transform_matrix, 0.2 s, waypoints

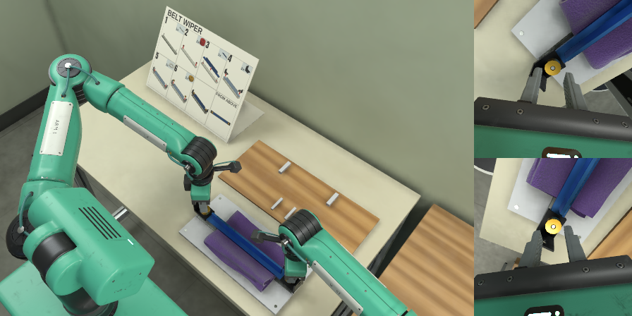R 448 -148 82, 0 1 -100, 78 62 1, 33. L 448 157 83, 0 0 -100, -75 -66 0, 33. Base. Camera 20 -370 1131, 45 42 -79, 67 -74 -1
right matrix: -0.621 0.784 0.002 0.448 0.783 0.621 0.012 -0.148 0.008 0.009 -1.000 0.082; gripper: 0.033
left matrix: 0.661 -0.750 -0.002 0.448 -0.750 -0.661 0.002 0.157 -0.002 0.000 -1.000 0.083; gripper: 0.033
base: 0.000 0.000 0.000

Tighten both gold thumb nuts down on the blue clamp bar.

right matrix: -0.898 0.439 0.002 0.449 0.439 0.898 0.005 -0.148 0.000 0.006 -1.000 0.087; gripper: 0.032
left matrix: 0.906 -0.423 -0.003 0.448 -0.423 -0.906 0.001 0.157 -0.004 0.001 -1.000 0.087
base: 0.000 -0.001 0.000
